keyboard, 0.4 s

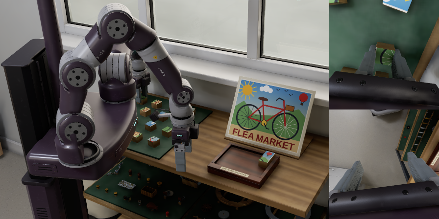R 11 834 1225, 0 100 0, 21 0 98, 94. L -170 1049 2062, 0 100 -1, 62 1 79, 35. Base. Camera 1085, -3 48 88, 100 6 0

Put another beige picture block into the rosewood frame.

L> d24 r45 s31 q4 x8
